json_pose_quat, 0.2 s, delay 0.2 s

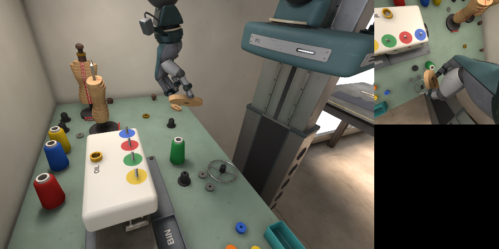R 373 -53 270, -29 62 -73, 10 -74 -67, 24, tips 15 19 124, 15 72 126, 6 45 65. Base. Camera 638 308 478, -52 -66 -54, -81 58 7
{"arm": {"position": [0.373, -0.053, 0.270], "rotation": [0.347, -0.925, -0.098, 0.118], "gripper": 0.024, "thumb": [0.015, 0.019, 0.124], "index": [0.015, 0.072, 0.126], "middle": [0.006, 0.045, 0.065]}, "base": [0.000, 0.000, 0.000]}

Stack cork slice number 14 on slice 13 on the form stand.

{"arm": {"rotation": [0.348, -0.924, -0.099, 0.119], "gripper": 0.009, "thumb": [0.015, 0.026, 0.123], "index": [0.016, 0.066, 0.125]}, "base": [0.023, 0.000, -0.011]}
